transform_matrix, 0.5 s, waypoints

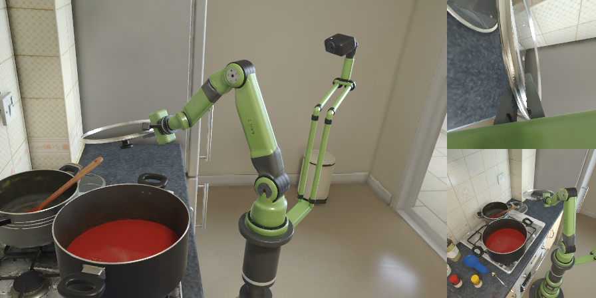R 546 -14 186, 87 -3 -49, 49 -2 87, 14. Camera -407 882 745, 50 -75 -42, -81 -58 7
matrix: 0.034 0.485 0.874 0.546 0.999 -0.015 -0.031 -0.014 -0.002 0.874 -0.486 0.186; gripper: 0.014

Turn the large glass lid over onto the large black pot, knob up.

matrix: 0.037 0.454 0.890 0.546 0.999 -0.016 -0.034 -0.015 -0.001 0.891 -0.454 0.201; gripper: 0.000
